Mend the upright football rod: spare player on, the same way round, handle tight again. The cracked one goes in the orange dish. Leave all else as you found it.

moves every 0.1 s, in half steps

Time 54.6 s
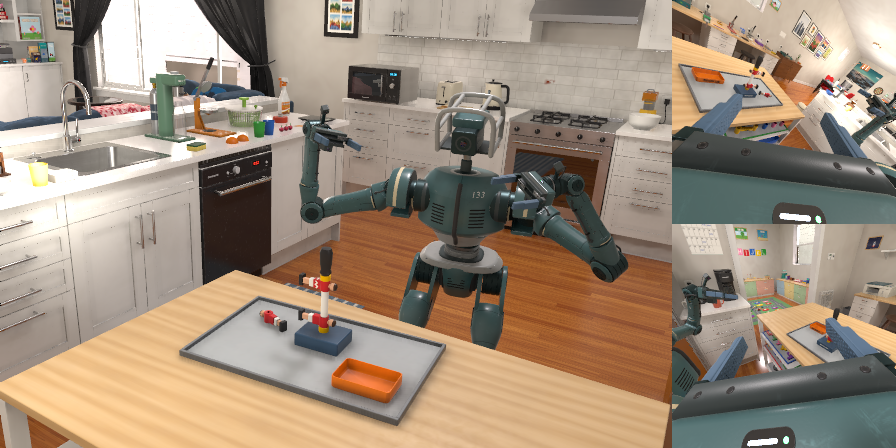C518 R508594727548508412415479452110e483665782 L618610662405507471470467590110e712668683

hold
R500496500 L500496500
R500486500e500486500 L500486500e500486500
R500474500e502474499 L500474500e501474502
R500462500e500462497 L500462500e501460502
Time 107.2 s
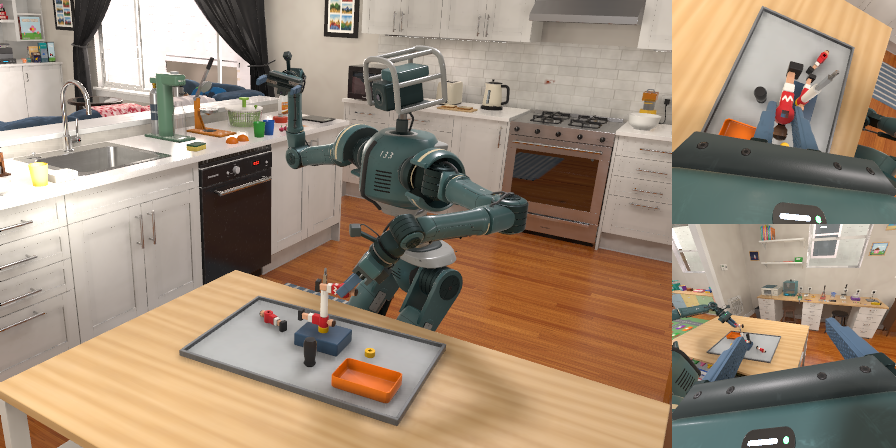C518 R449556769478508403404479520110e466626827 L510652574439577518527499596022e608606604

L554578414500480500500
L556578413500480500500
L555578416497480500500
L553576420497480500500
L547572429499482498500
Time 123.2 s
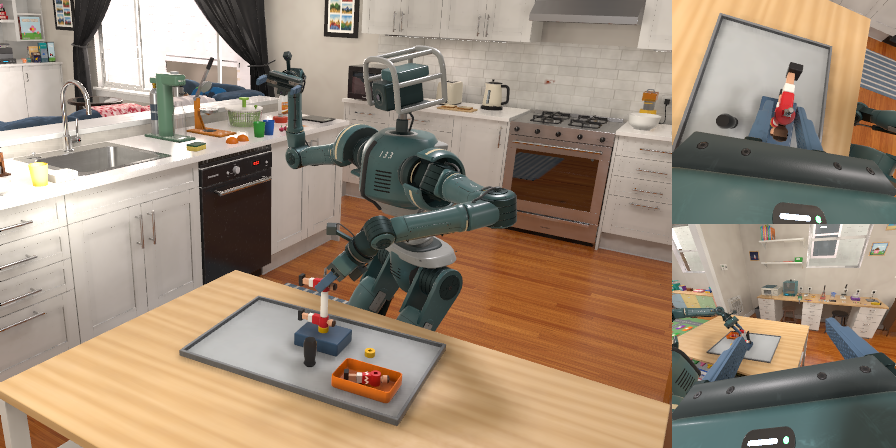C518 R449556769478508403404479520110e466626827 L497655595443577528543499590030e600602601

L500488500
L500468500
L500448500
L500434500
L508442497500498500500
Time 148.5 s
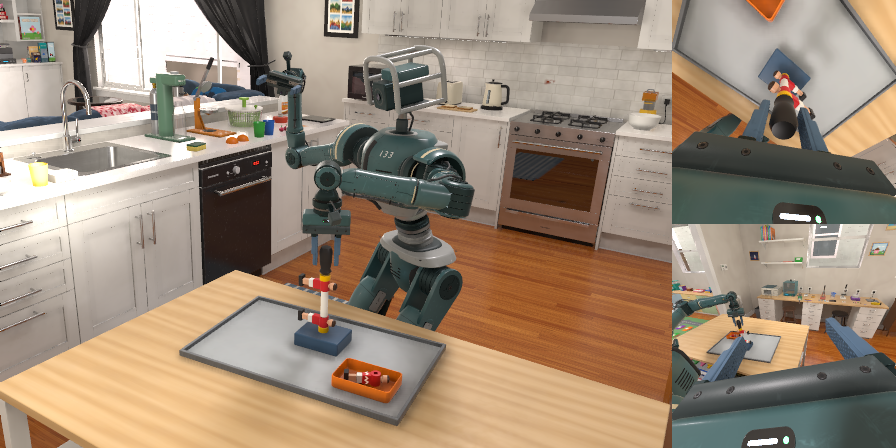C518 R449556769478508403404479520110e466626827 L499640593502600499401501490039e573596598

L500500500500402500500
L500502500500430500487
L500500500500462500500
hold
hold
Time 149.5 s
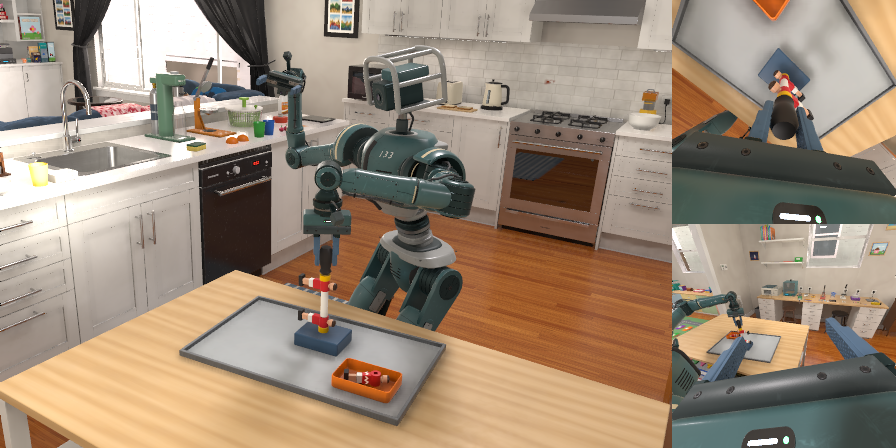C518 R449556769478508403404479520110e466626827 L499640593502600499400502505030e573596598

L500500500502620499500
L500500500502622499500
L500500500502622499500
L500500500502624499500
L498500501500622500500e500498500
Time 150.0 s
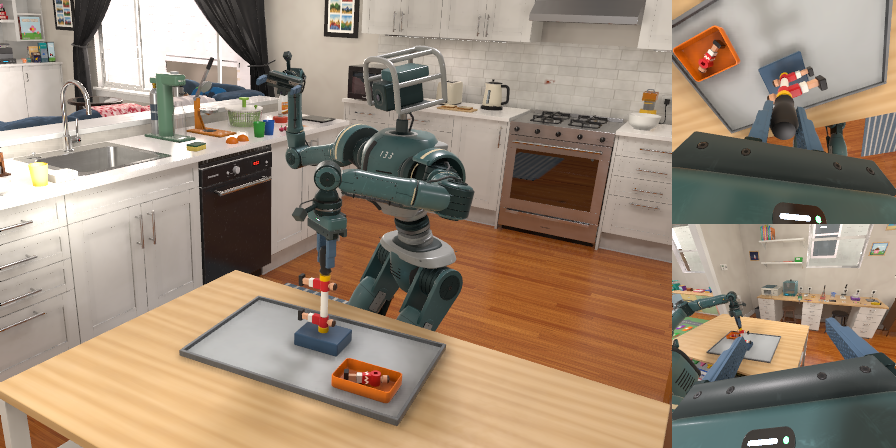C518 R449556769478508403404479520110e466626827 L499640593502600499459502591030e573597598

L498500501501622502500
L498500501503622500500
L498500501503624500500
L498500501503624500500
L498500501503622500500e500500500
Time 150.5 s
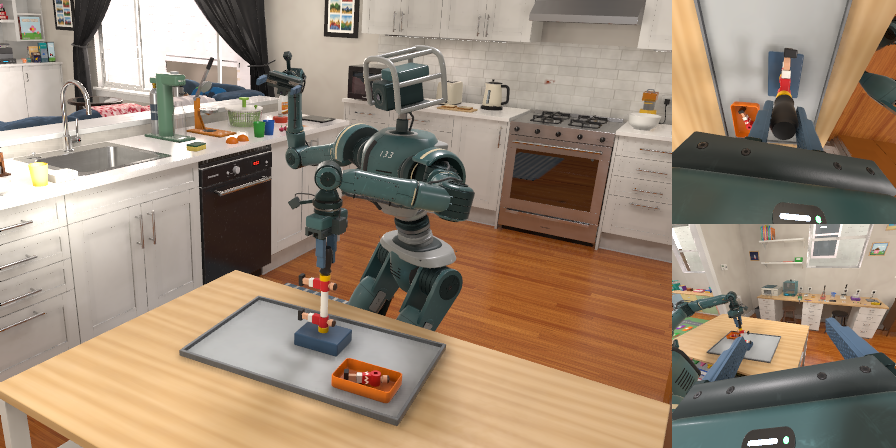C518 R449556769478508403404479520110e466626827 L499640593502600498555500583030e573598598

L498500501503622498500
L498500501503622498500
L498500501502624499500
L498500501502622499500e496498501
L500500500502620499500
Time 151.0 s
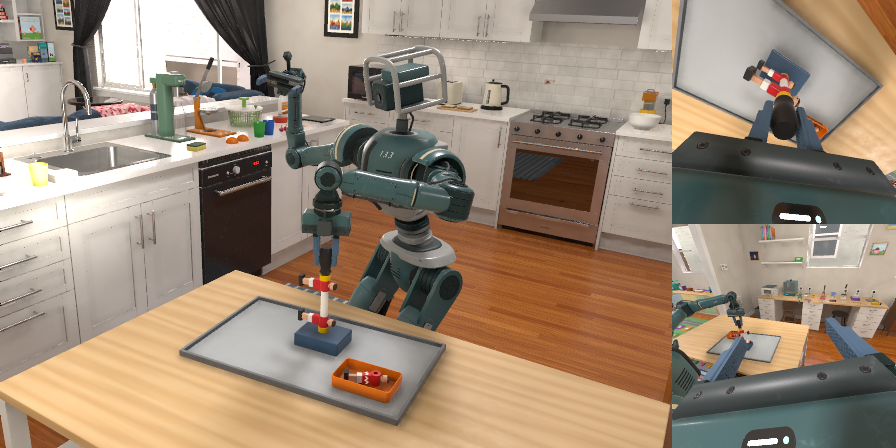C518 R449556769478508403404479520110e466626827 L499640593502600499599498488030e573598598

L500500500502622499500
L500500500502622499500
L500500500502618499500
L500500500502598499500e500498500
L500500500502572499500
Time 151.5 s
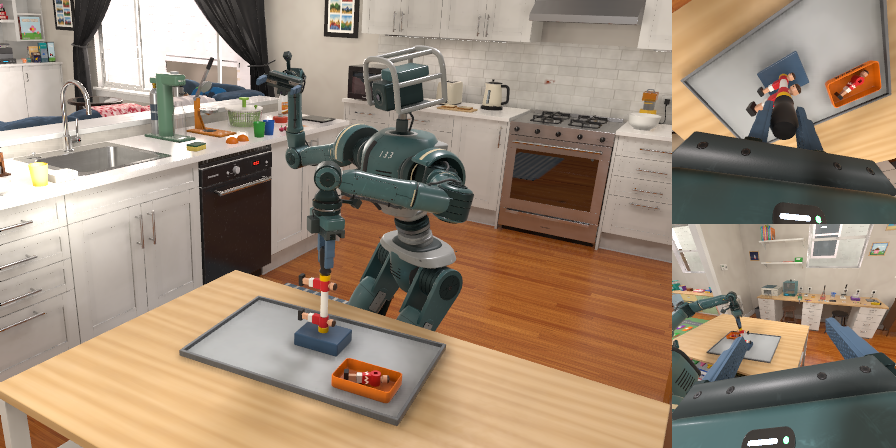C518 R449556769478508403404479520110e466626827 L499640593502600499534498406030e572598598

L500500500500540500500
hold
hold
L500500500500500500510
L500500500500500500508
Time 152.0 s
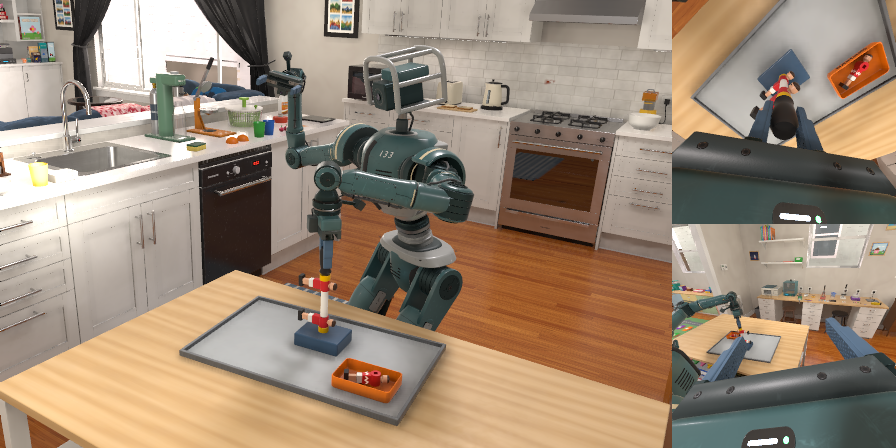C518 R449556769478508403404479520110e466626827 L499640593502600499523498403035e572598598

hold
hold
L500500500500492500500
L500500500500460500500
L500500500500424500500
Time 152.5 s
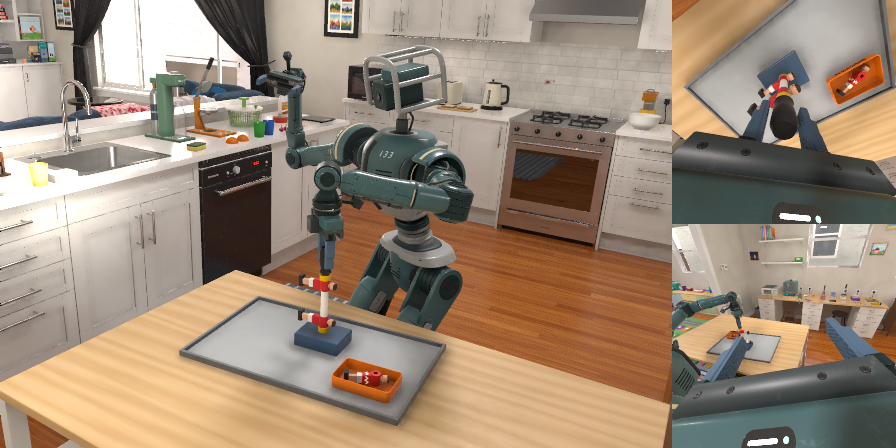C518 R449556769478508403404479520110e466626827 L499640593502600499541498409038e572598598

L500500500500396500500
L500500500499384498500e498492501
L500500500499380498500
L500498500498378501500
L500500500498376501500
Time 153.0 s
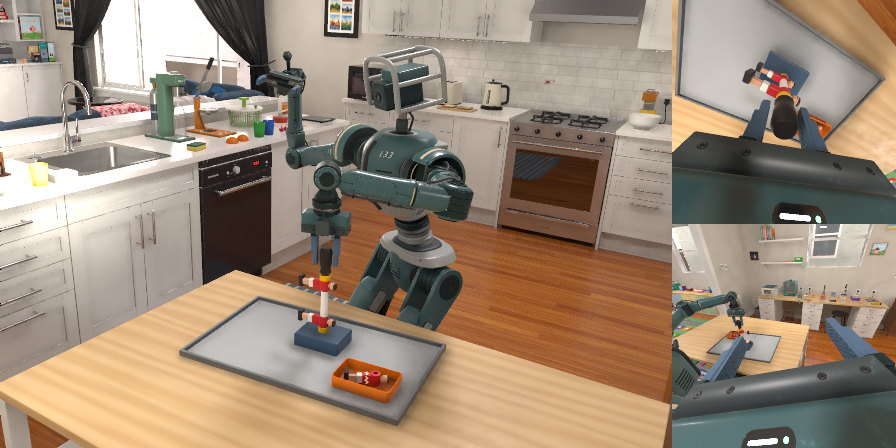C518 R449556769478508403404479520110e466626827 L499640593502600499600498492038e572598598

L500500500500378500500
L500500500500378500500
L500500500499378498500e498492501
L500500500497378500500
L500500500498380501500
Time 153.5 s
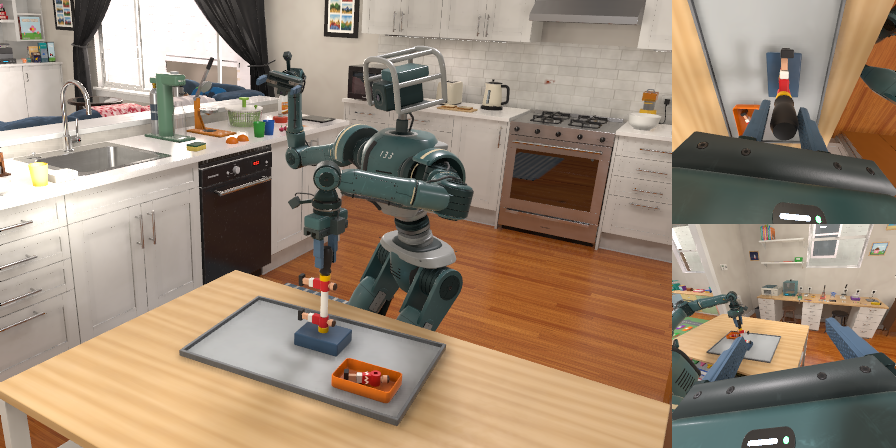C518 R449556769478508403404479520110e466626827 L499640593502600499552500585038e572597598

L500500500498380501500
L500502500500376500500
L500500500499378498500e503494500
L500500500499378498500
L498500501498380501500
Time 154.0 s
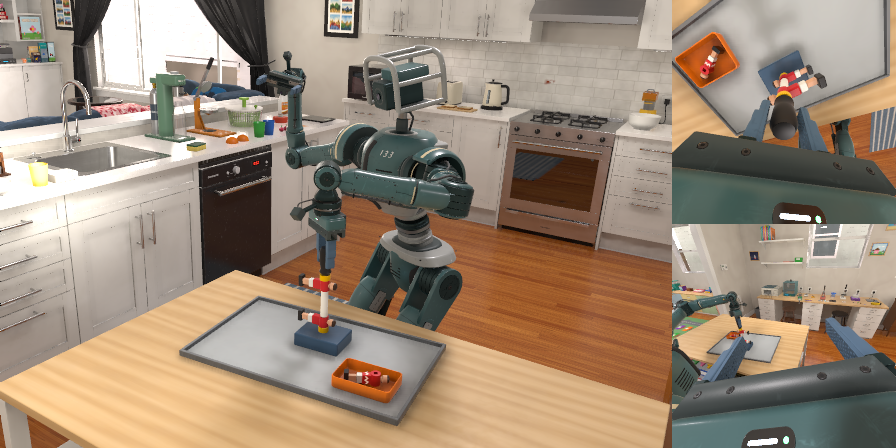C518 R449556769478508403404479520110e466626827 L499640593502600499447502585038e573596598

L500502500498378501500
L500500500499376498500
L500500500499378498500e498494501
L500500500500378500500
L500498500498382501500
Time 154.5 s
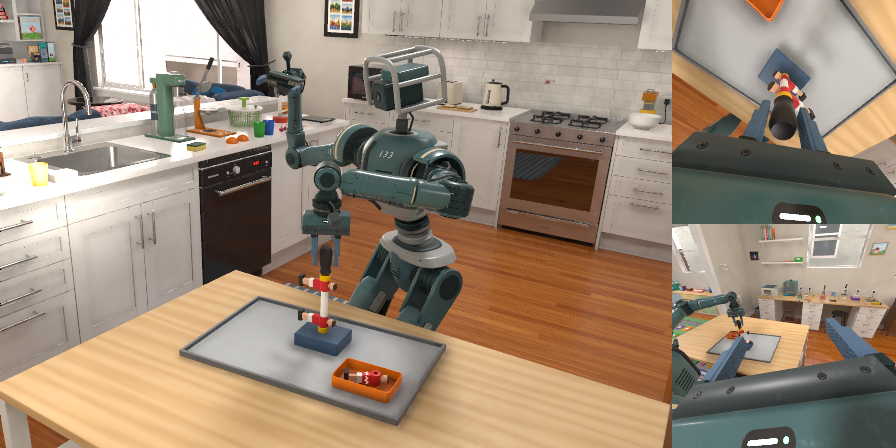C518 R449556769478508403404479520110e466626827 L499640593502600500401502490038e573596598

L500498500499402498500
L500500500499430498488
L500500500500462500500
hold
hold
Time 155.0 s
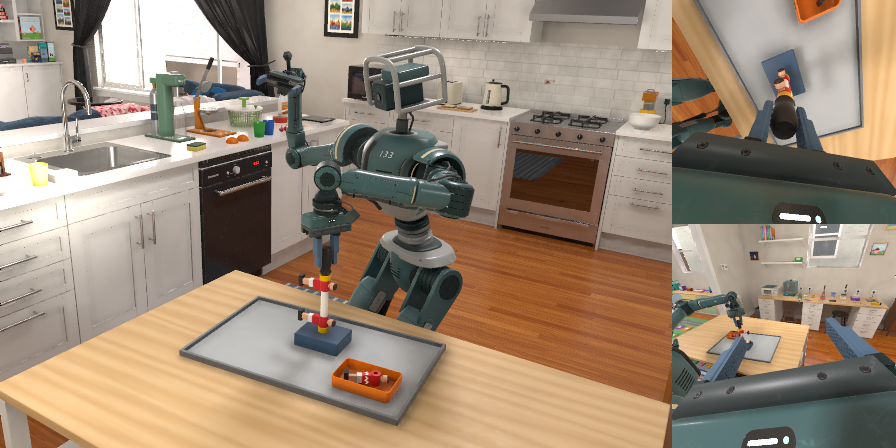C518 R449556769478508403404479520110e466626827 L499640593502600499414502449030e573596598

L500500500500506500500
L500500500500540500495e503496500
L500500500500578500500
L500500500501604502500
L498500501503616500500
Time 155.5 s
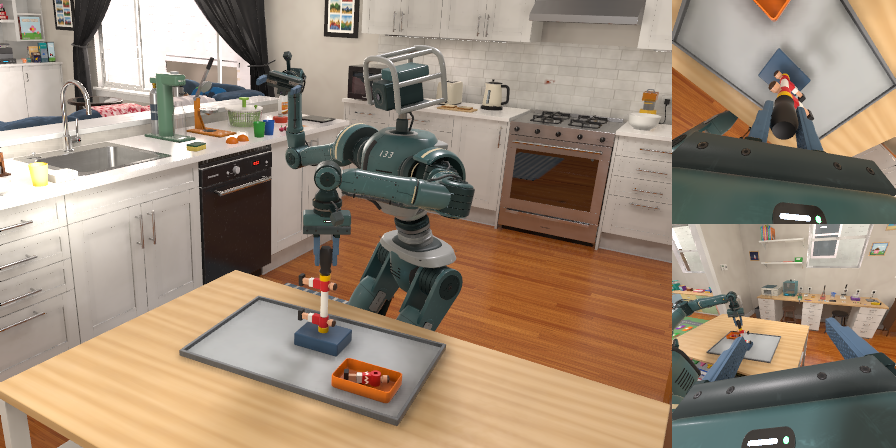C518 R449556769478508403404479520110e466626827 L499640593502600499400502494030e573596598

L498500501503620500500
L500500500501622502500e500498500
L500500500501624502500
L498502501501622502500
L498502501503622500500
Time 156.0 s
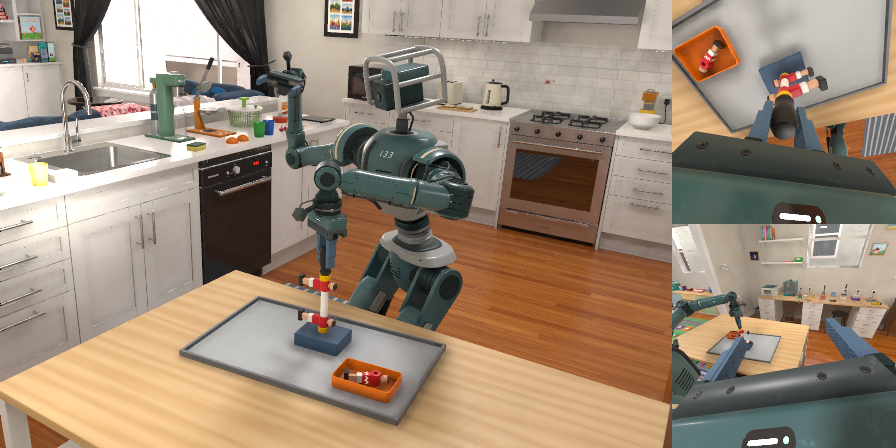C518 R449556769478508403404479520110e466626827 L499640593502600499460502591030e573597598

L498502501503622500500
L498502501503622500500e503498500
L498502501503622500500
L498502501503622500500
L498502501504622499500
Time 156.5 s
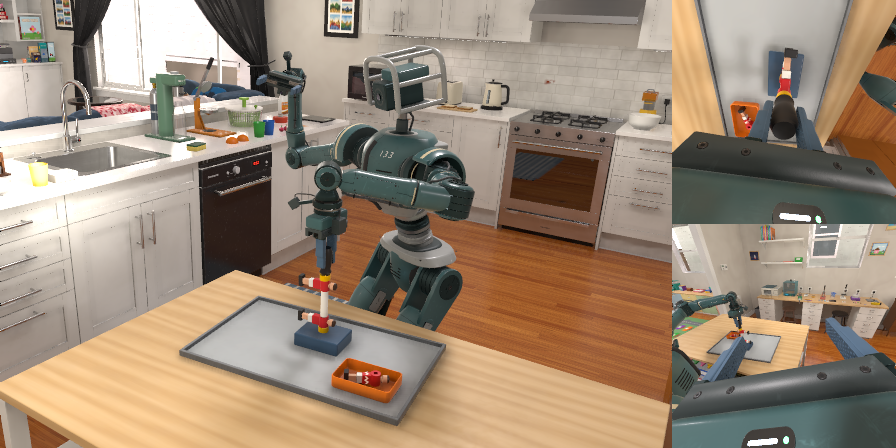C518 R449556769478508403404479520110e466626827 L499640593502600498564500577030e573597598

L498502501504624499500
L498500501502622499500
L500500500502622499500e500500500
L500500500502624499500
L500500500502622499500
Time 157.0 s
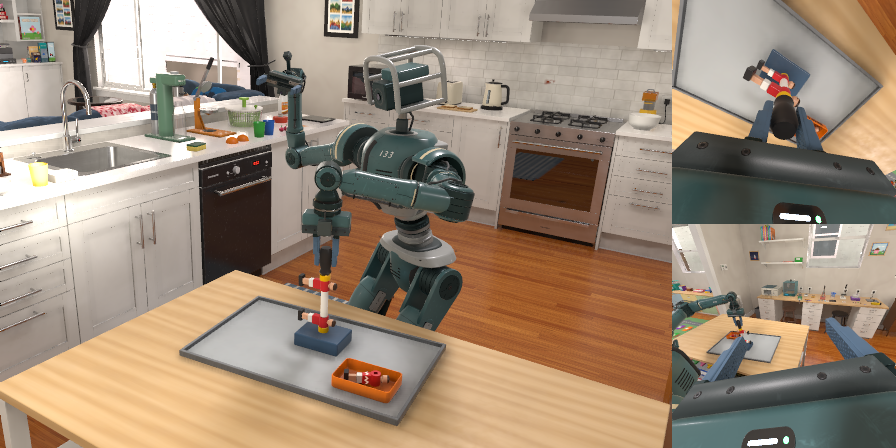C518 R449556769478508403404479520110e466626827 L499640593501600499597498476030e573598598

L500500500502622499500
L500502500502622499500e496496501
L500502500502620499500
L500500500502598499500
L500500500502572499500
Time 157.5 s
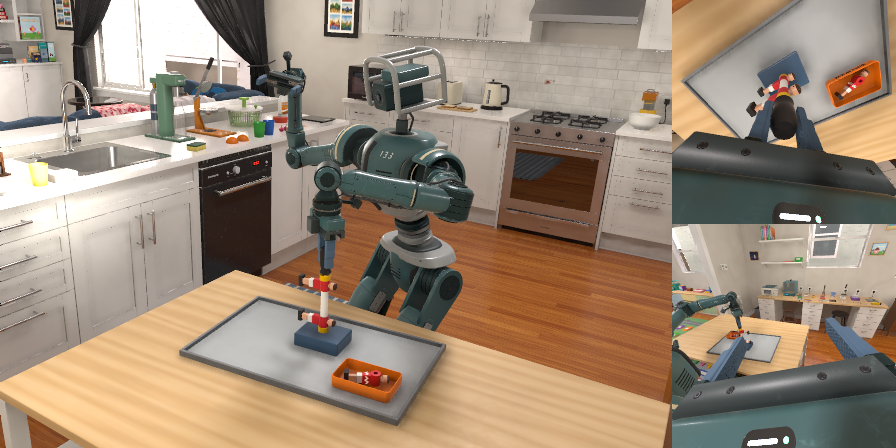C518 R449556769478508403404479520110e466626827 L499640593502600499533499406030e573598598

L500500500500538500500
L500500500500512500500
L500500500500502500500
hold
L500500500500500500510
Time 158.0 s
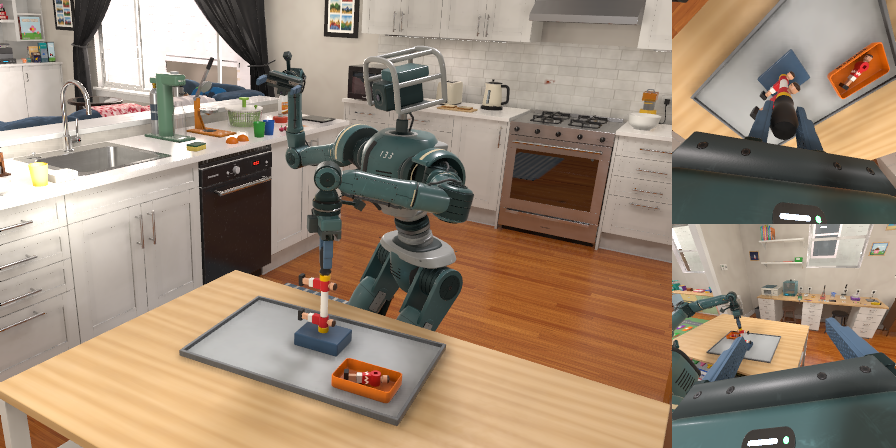C518 R449556769478508403404479520110e466626827 L499640593502600499523499403031e572598598

L500500500500500500508
hold
hold
L500500500500494500500
L500500500500460500500
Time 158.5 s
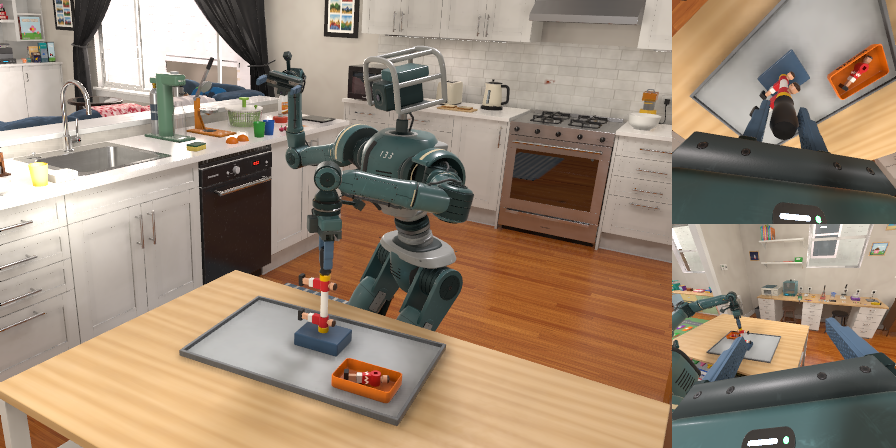C518 R449556769478508403404479520110e466626827 L499640593502600499527499404038e572598598

L500500500500422500500
L500500500499396498500
L500500500499384498500e498490501
L500500500498380501500
L500500500498378501500
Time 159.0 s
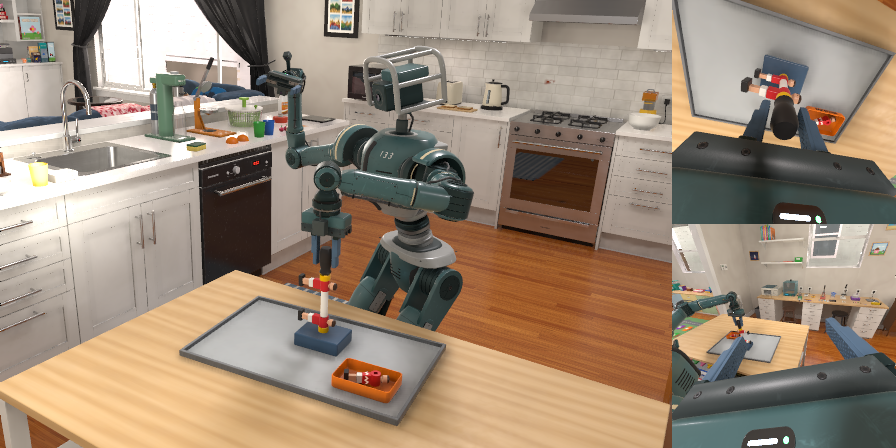C518 R449556769478508403404479520110e466626827 L499640593502600499595498469038e573597598

L500500500500378500500
L500500500500378500500
L500500500497378500500
L500500500497378500500
L498500501500378500500e500494500
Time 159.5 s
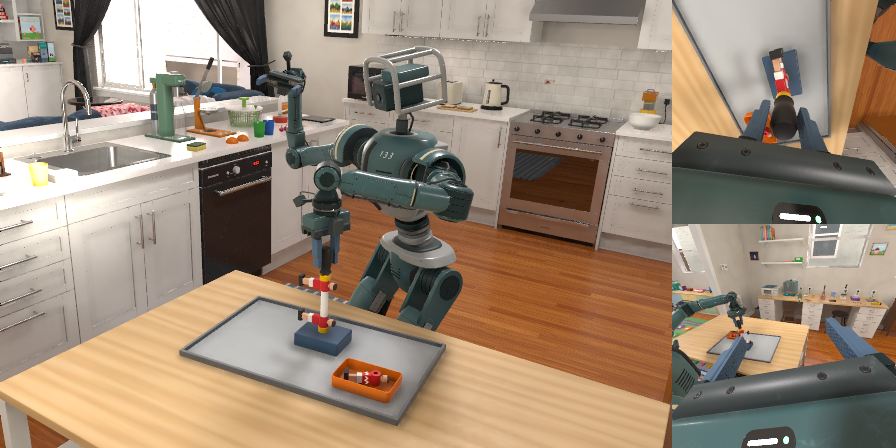C518 R449556769478508403404479520110e466626827 L499640593502600499570499572038e572598598

L500502500500376500500
L500500500500378500500
L500500500497378500500
L500500500497378500500e501492502
L500500500500378500500
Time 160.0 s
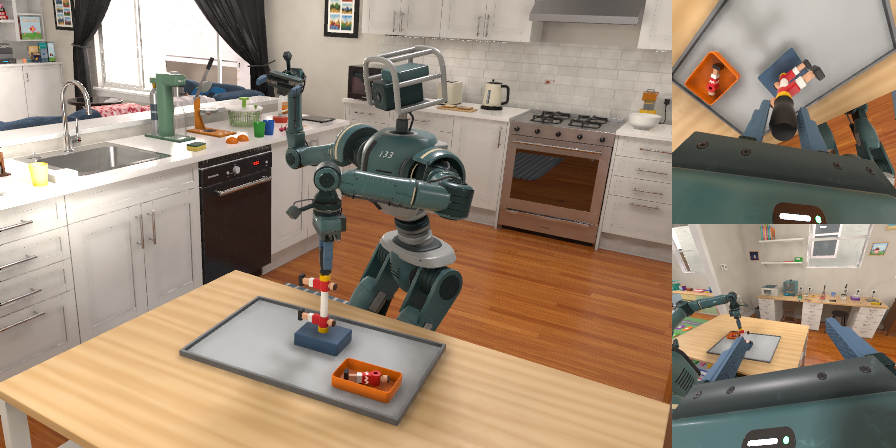C518 R449556769478508403404479520110e466626827 L499640593502600499467502594038e573597598

L500498500500378500500
L500500500499378498500
L500502500497378500500
L500500500497378500500
L500500500500380500500e503494500
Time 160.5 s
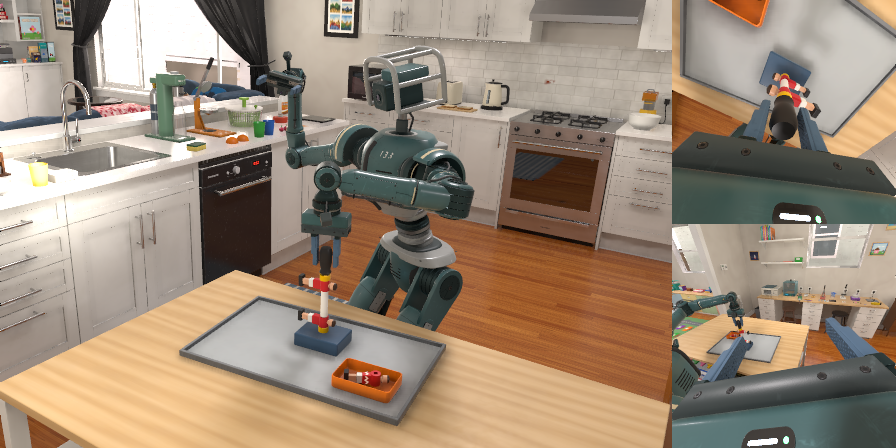C518 R449556769478508403404479520110e466626827 L499640593502600499401502512038e573596598

L500500500500382500500
L500500500500402500500
L500500500499428498488
L500500500500462500500
L500500500500486500500
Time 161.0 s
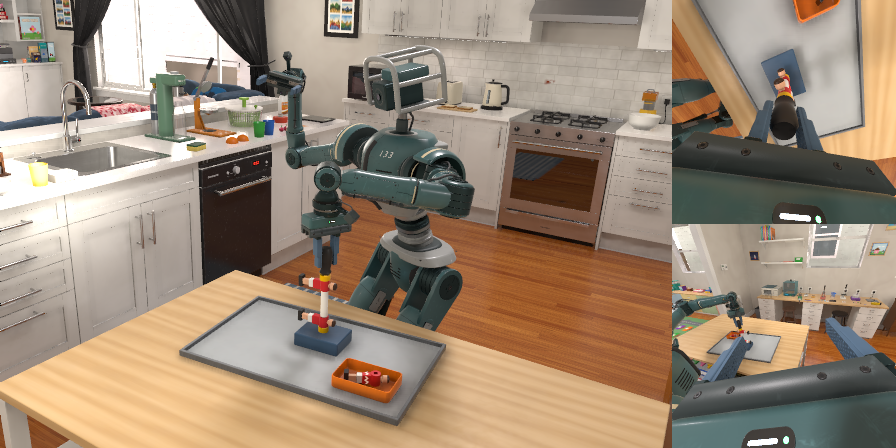C518 R449556769478508403404479520110e466626827 L499640593502600500414502449030e573596598

hold
L500500500500508500500
L500500500500540500495
L500500500500578500500
L500500500500604500500
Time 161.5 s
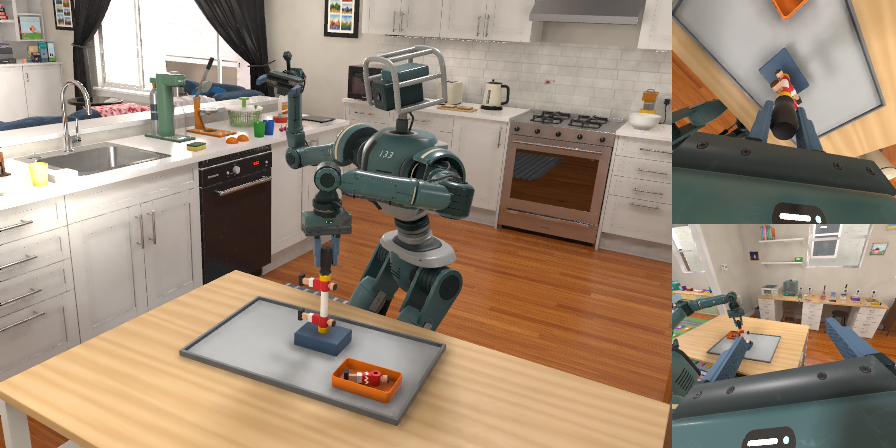C518 R449556769478508403404479520110e466626827 L499640593502600499401502484030e573596598

L500500500501616502500e500498500
L500500500503620500500
L498500501503620500500
L498500501501622502500
L498500501501624502500
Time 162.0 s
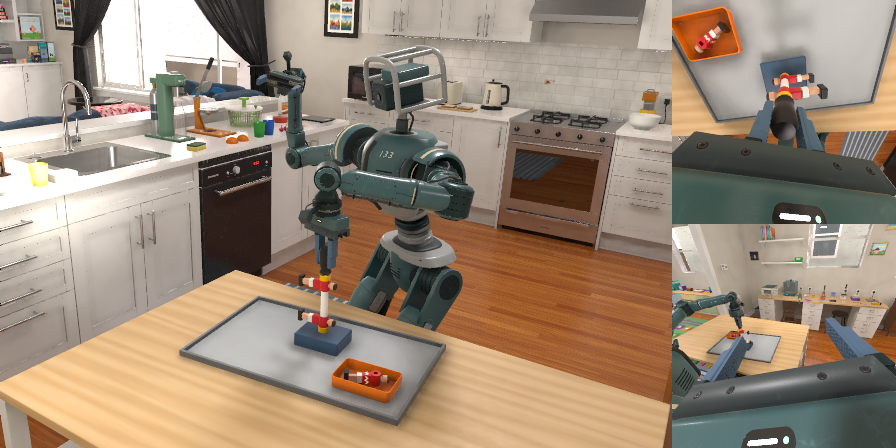C518 R449556769478508403404479520110e466626827 L499640593502600499440502580030e573597598

L498500501503622500500e503498500
L498500501503624500500
L498500501503622500500
L498500501503622500500
L498500501503622500500
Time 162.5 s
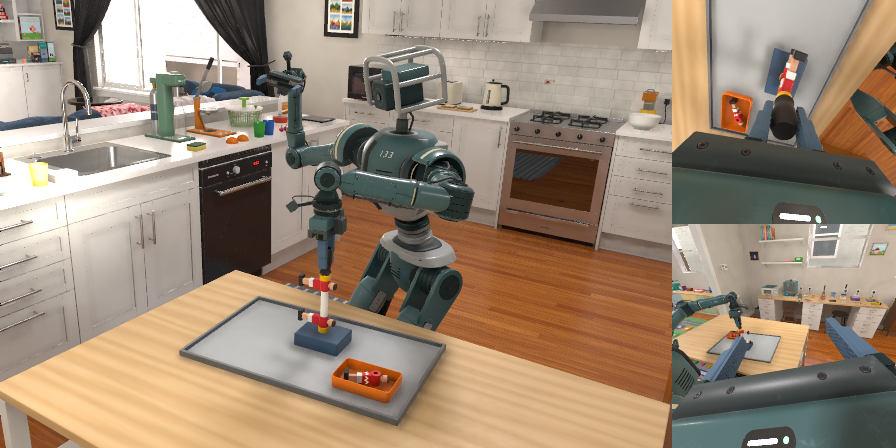C518 R449556769478508403404479520110e466626827 L499640593502600498536501593030e573597598

L498500501504622499500e503498500
L498500501503622498500
L498500501502622499500
L498500501502624499500
L500500500503622498500
